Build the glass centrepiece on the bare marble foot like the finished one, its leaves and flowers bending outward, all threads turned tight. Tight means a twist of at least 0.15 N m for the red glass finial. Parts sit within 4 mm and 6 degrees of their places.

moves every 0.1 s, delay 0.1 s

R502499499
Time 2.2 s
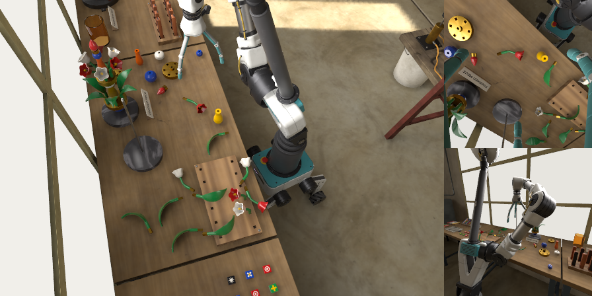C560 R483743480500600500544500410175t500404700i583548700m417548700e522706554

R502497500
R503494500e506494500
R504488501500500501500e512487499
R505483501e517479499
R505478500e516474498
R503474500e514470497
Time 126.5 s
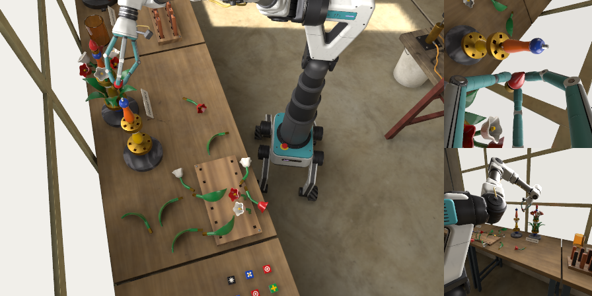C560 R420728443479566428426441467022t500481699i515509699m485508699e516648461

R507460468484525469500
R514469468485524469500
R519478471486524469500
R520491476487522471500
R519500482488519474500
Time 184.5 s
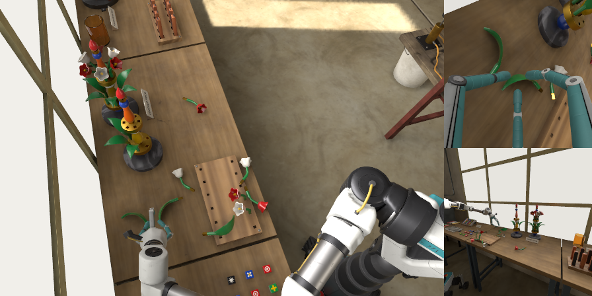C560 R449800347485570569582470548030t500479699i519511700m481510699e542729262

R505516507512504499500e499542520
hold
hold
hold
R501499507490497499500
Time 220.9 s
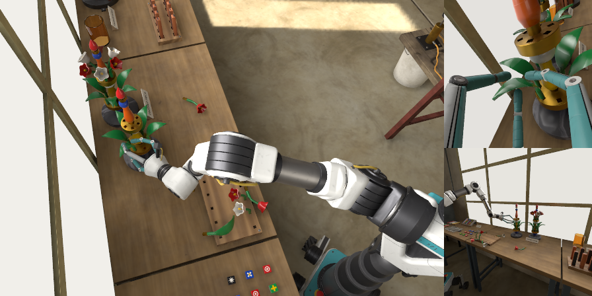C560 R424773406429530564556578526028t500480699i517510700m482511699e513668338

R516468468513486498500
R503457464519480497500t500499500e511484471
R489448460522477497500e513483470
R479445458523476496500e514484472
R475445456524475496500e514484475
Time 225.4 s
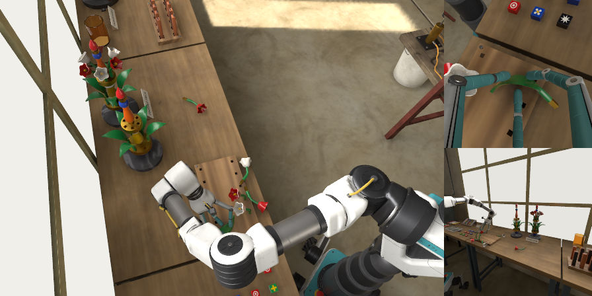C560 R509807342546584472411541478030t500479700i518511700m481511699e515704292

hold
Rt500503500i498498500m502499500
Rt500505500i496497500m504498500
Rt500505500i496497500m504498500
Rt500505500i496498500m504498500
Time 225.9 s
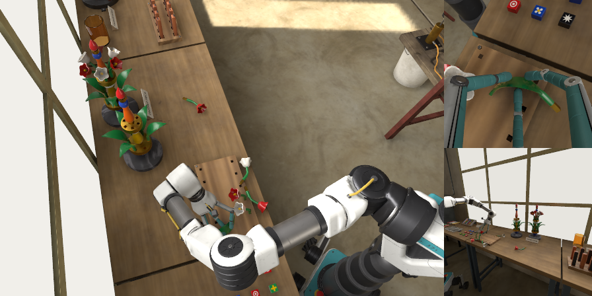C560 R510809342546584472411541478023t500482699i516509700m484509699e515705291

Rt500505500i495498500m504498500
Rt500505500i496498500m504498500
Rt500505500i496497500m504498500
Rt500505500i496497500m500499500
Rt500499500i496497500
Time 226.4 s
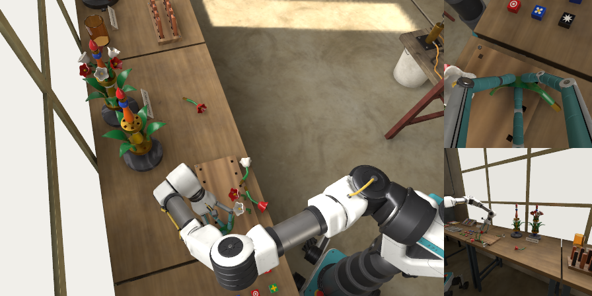C560 R510809342546584472411541478011t500489700i510506700m488507700e515705291

Rt500499500i495498500
Rt500502499i498500499m502499499
Rt500509497i492496496m509495496
Rt500512496i489494494m513493495
Rt500511496i487493494m515491494
Rt500511496i486494494m517489493
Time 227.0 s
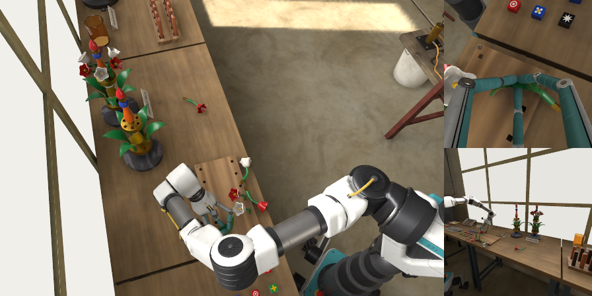C560 R510809342546584472411541478005t500492699i506502698m488507699e515705291

Rt500511496i485494494m519488492
hold
Ri486495494
Ri486496495
hold
R501497500
R501489500
R500479500500501500500
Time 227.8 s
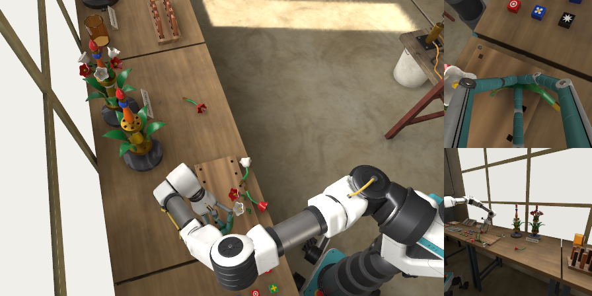C560 R510809342546584472411541478004t500493698i505502698m489507699e515705291

R494471497500504500500i485497494m518487491
R485470493501508501500e499482506
R469476487501514501500t500511496i483497494m520486491e497482510
R455484482501518501500t500513495i481495493m522485490
R444494479501521501500t500515494i479494491m525484488
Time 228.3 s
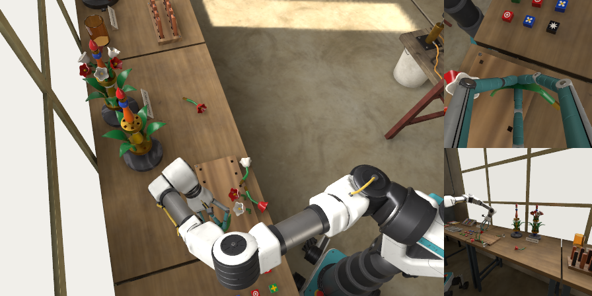C560 R505799340543585469410540485004t500494698i505502698m488507699e516698291

R440502479500523501500t500516493i478494490m526483487
R444509481499522501500t500515494
R451513484498521500500i477494490m525484488
R463515489498518500500
R474515493498515500500e490510523
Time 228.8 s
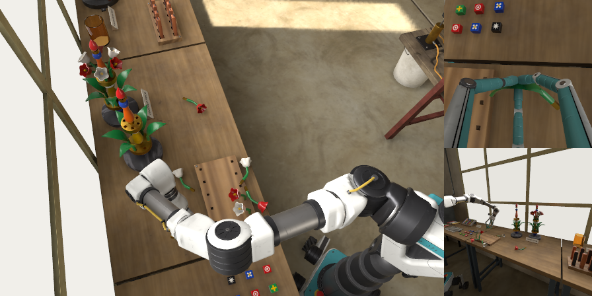C560 R483800331533585459409540511003t500495698i505502698m488507699e512699299

R486510497
Rt500512496i480497493m522486490
Rt500508497i484500495m518488492
hold
Rm521486490
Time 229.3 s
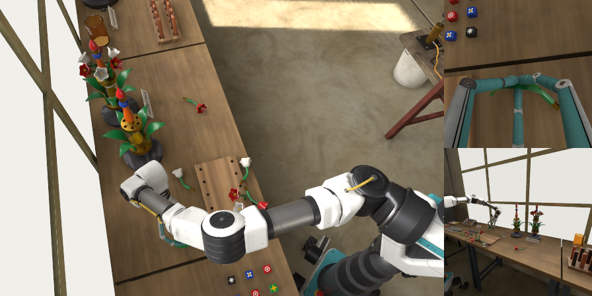C560 R473805328526584452412541525003t500495698i504503698m488507699e510701305

R502499500t500510496i486492493m518489493
R502502500
R502506500
R502509500
R502509500
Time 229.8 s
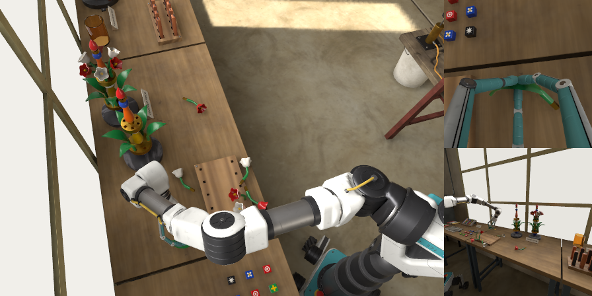C560 R473806328526584452412541525003t500494698i504502698m488507699e510702304

hold
R502502500t500508497i490494495m514492495
Rt500503499i496498499m505497499
Rt500499500i501500500m499500500
Rt500499500i501501500m499500500
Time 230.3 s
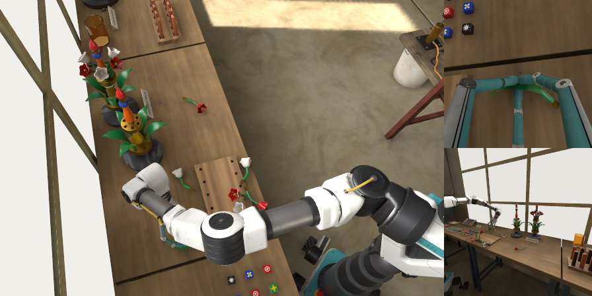C560 R473808328526584452412541525004t500494698i505502698m488508700e509704305

Rt500498500i502501500m499500500
Rt500498500i502501500m499501500
Rt500493500i507504500m495503499
Rt500487501i512507501m491505500
Rm493504500
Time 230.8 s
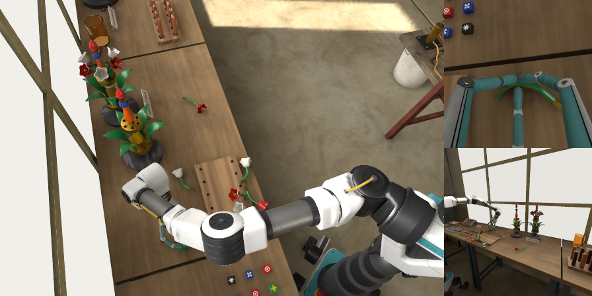C560 R473808328526584452412541525012t500490698i508504698m485509700e509704305

Rt500493501i507505501m497502500
Rt500497500m501499499
Ri501501500m502498500
Rt500499500m502499500
hold
hold
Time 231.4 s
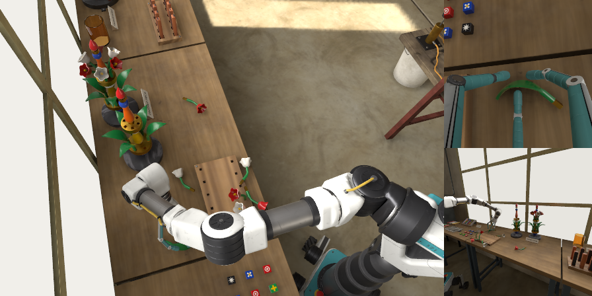C560 R473808328526584452412541525032t500478699i519511699m480511700e509704305

R499489506
R496479511500500501500
R496472516500500505500
R500472516499500510500
R511481514499500520500t500504499i494497498m506496498
R522490510498499529500t500501500i499500500m501499500e510464490
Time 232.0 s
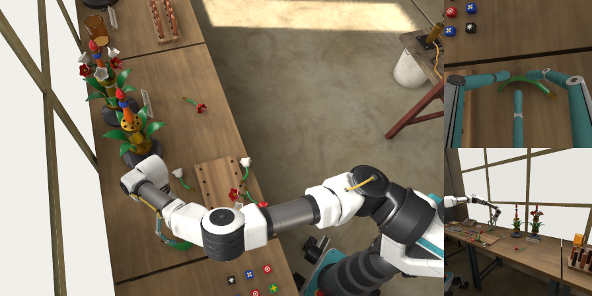C560 R471801333522585452410537525032t500477699i519511699m480512699e509699306

R532499507499498536500t500503499i495497499m505497499e511465490
R536504506500498538500t500499501i503501501m498501501
R537509505501498539500
R535513503501499538500m497502501
R531515501502499537500
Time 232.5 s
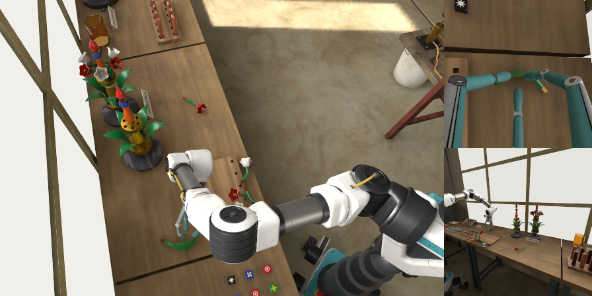C560 R479801336480584451403490523027t500479699i517510699m483510699e514685302

R525515500502499534500
R516510500503499524500
R508504500502499513500
hold
hold
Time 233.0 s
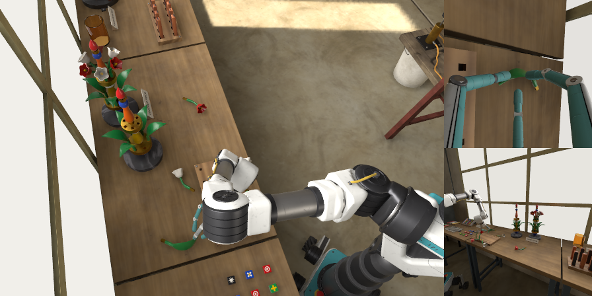C560 R486805336446570453416450521030t500479700i519510699m482511700e510688312

hold
R495504497500500496500
R489510494501501493500
R485516490501501492500
R485518488
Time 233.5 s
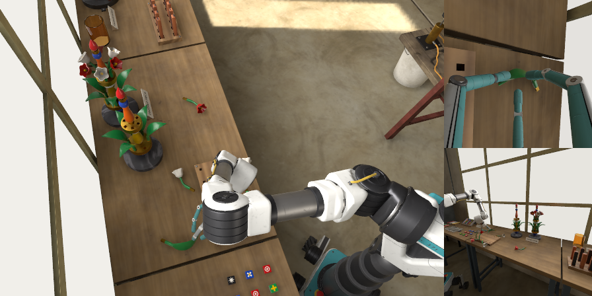C560 R485806335447571452415451521030t500479700i519510699m482511700e510688311

R488517489
R491514491
R495509494
hold
hold
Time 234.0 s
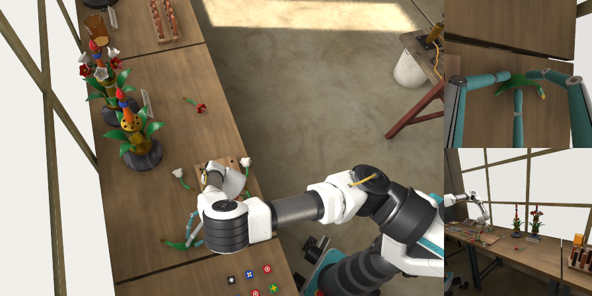C560 R479814331451574453413456521030t500479700i519510699m482511700e510691307

Rt500503500i498499500m503498500
Rt500506500i496498500m505497500
hold
Rt500506500i496498500m505497500
Rt500506500i496498500m505497500
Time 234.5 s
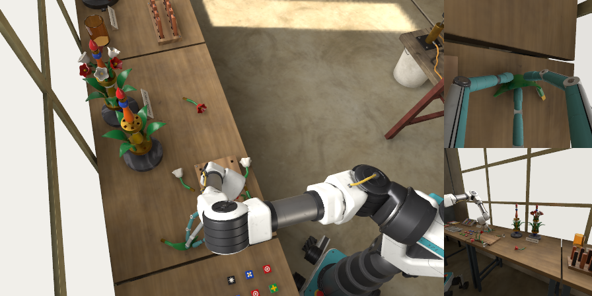C560 R479815330451574454413456521020t500485700i515508699m486508700e510691307

Rt500506500i496498500
Rt500506500i496498500m505497500
Rt500500499i496498500m500500499
Rt500499499i496498500m500499499
Ri496498500
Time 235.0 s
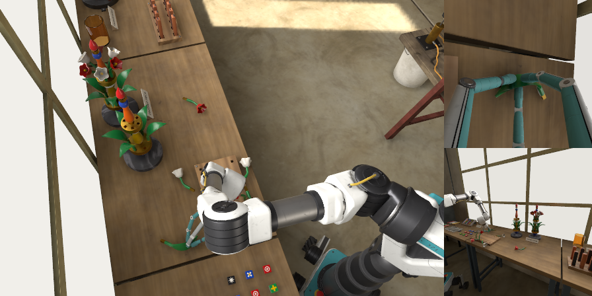C560 R479815330451574454413456521011t500489700i510506699m489508700e510691307

Rt500504499i497498499m506496498
Rt500512496i488493494m515491494
Rt500515495i484491492m519489492
Ri485493493
Ri487496495m519487491
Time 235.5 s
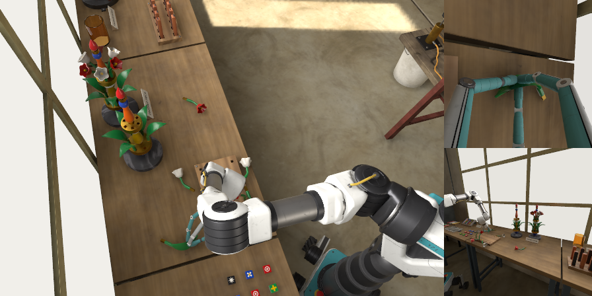C560 R479815330451574454413456521004t500493698i505501697m490507699e510691307

Ri486494494
Rm520486491
hold
Rt500511496i485494494
Rt500512495i485493493m521486490
R501497500i484493493m522485490
R501488500t500513495
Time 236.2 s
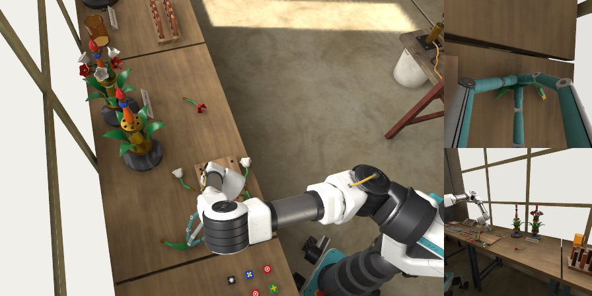C560 R479815330451574454413456521003t500493698i505501697m490507699e510691307

R501476502499501500500i483493492m523485489
R499465508495507499500i483493492e504475509
R496458516490515499500
R489455531484523498500t500515494i481492491m525483488
R483453544480528497500
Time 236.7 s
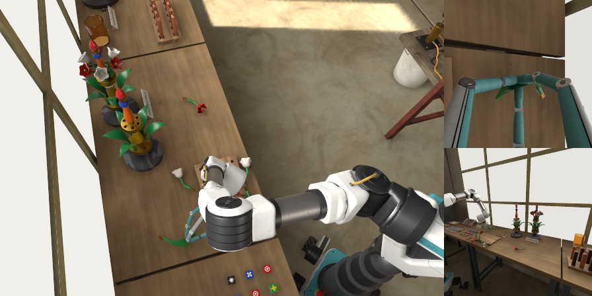C560 R479807332450573453413457526003t500493698i505500697m490507699e512683309

R479455554476530496500
R478457559474530496500m524483488
R478461561473530496500
R477463563473530495500e503486557
R477466562472529495500
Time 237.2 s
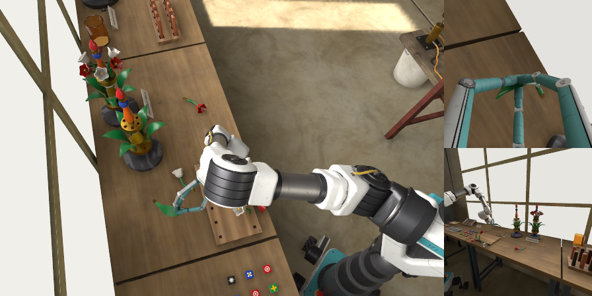C560 R468786354433561456434480573003t500493698i505500697m490507699e512672329

R477468562471528495500
R477471562470527495500
R475473561469526495500
R475476559468525494500
R475479556467524494500
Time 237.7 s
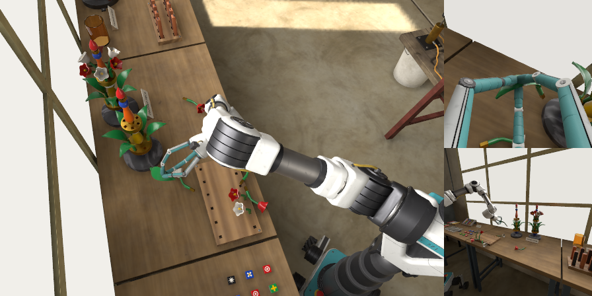C560 R457772382422549462469522593003t500493698i505500697m490507699e514668350

R476484554467524494500
R477489550467523494500
R480495543469520494500
R483500533473517494500
R489501520482511496500
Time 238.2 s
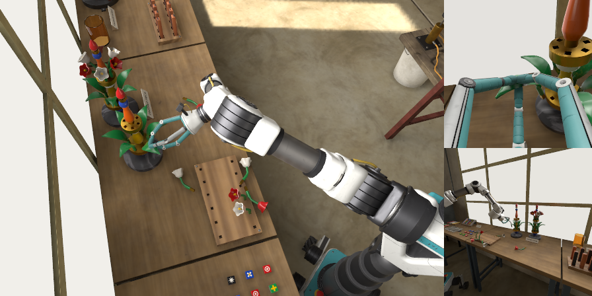C560 R445766404414541468503565576003t500493698i505500697m490507699e517671365

R495500509
hold
R501498499500501501500
R502498499
hold
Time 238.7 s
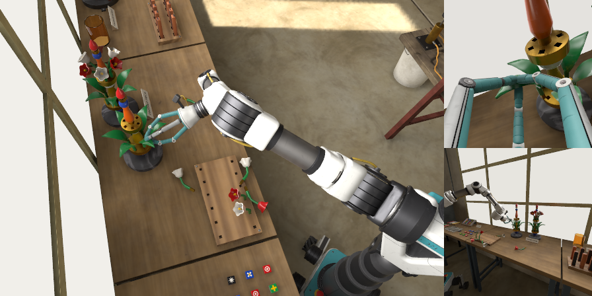C560 R442767410413539470512576564003t500493698i505500697m490507699e517673369

R501499500
R499502503500503500500
R496506506499505500500
R497506506499505500500t500514495m525483487
Re501505508
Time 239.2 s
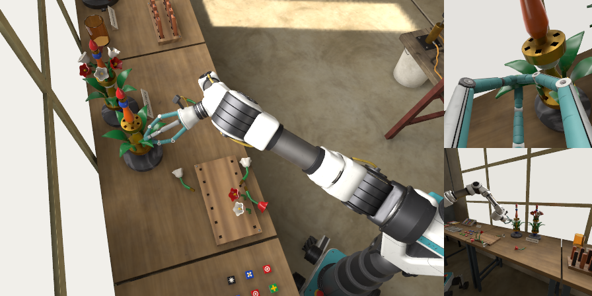C560 R441768411412538473514576563003t500493698i505500697m490507699e517673369

hold
hold
hold
R502499500498501501500
R502499500496501502500
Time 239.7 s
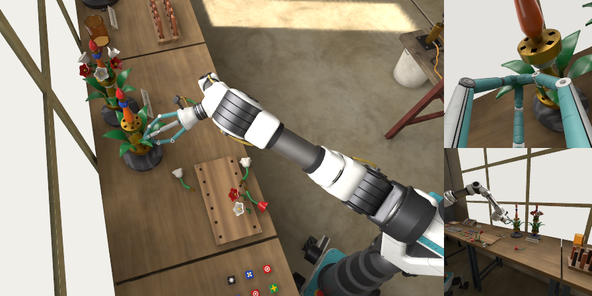C560 R440769412411538475515576563003t500493698i505500697m491507699e518673370

R502499500496501502500
hold
Rm524482487
hold
hold
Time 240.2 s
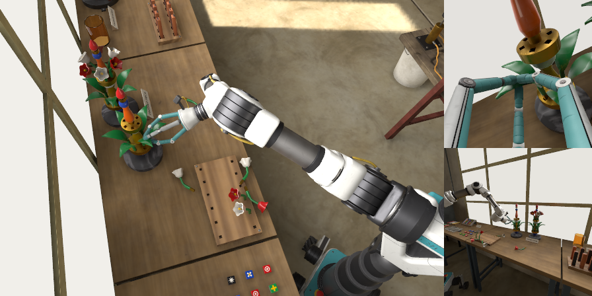C560 R440769412410536474514579560003t500493698i505500697m491507699e518674372

R502501500498501501500
R502503500497501501500
R502505500m523482488
R501504500
hold
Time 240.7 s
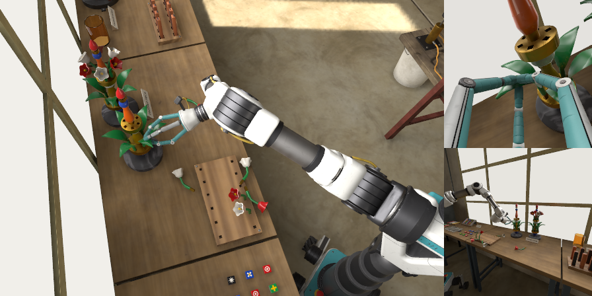C560 R440770412410534474514581557003t500493698i505500697m491507699e518675373

hold
R502499500
hold
hold
R502501500
R502504500500499500500
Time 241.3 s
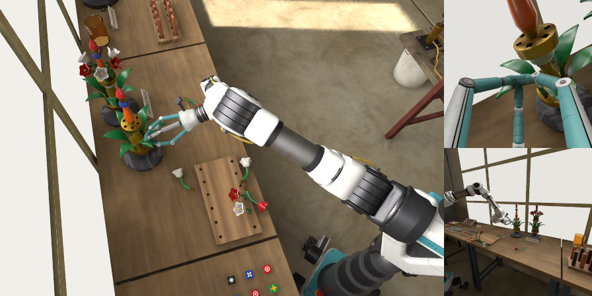C560 R440771412410534474514581557003t500493698i505500697m491507699e518676374

R502506500
R501507500m523481488
R500504498500503501500
R500502495500506501500
R500499495500506500500
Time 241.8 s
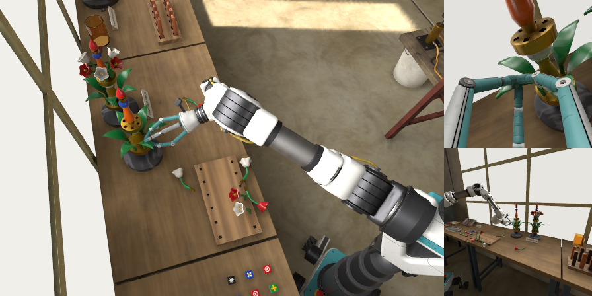C560 R440774412410534474514581557003t500493698i505499697m491507699e518678375

hold
hold
hold
R501499498500502500500
R500499497500504500500
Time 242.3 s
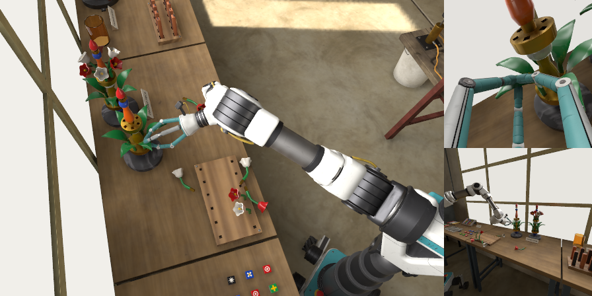C560 R440774412409534479517581556003t500493698i505499697m490506699e518676373

hold
hold
hold
R500499498
R500498498500501500500
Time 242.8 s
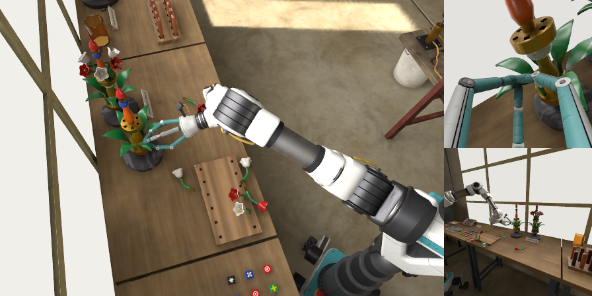C560 R440774411408534482519581556003t500493698i505499697m491506699e518675372

hold
hold
R502499501500498501500
R503499503500495501500
R504499503
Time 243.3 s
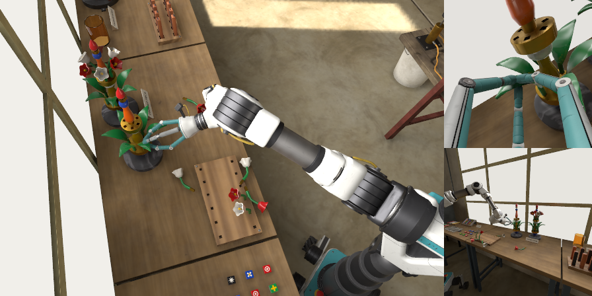C560 R439774411408534482519581556003t500493698i505499697m491506699e518674372

R503498502500497500500t500512496i485494494m517485492
Rt500504499i495498498m506495498
Rt500499500i501500500m499500500
Rt500499500i501501500m499501500
Rt500498500i502501500m499501500
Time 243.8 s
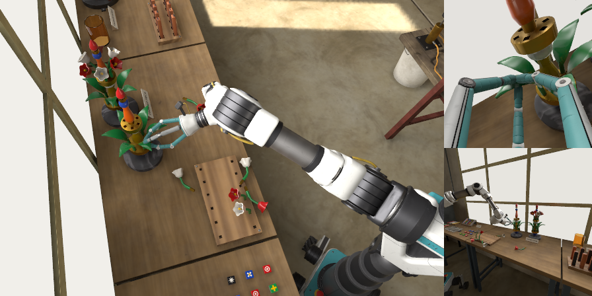C560 R440774411408534478517581556005t500491699i506499697m489507700e518676374

Rt500498500i502501500m499501500
Rt500494499i506504500m496502499
Rt500491500i509508501m493503499
Ri508508502m494503500
Rt500495501i505506502
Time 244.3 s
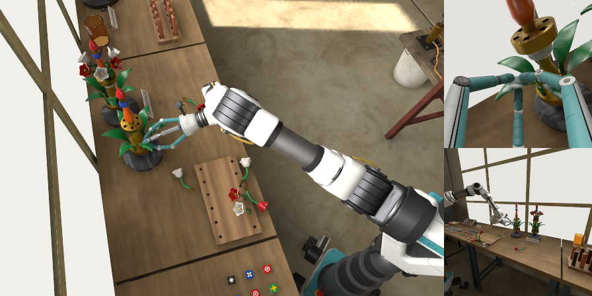C560 R440774411408534478517581556018t500485698i512504698m485510699e518676373

Rm500500501
Rm501499500
Ri501501500
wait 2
R513495503
R524490506
R534484511500503498500
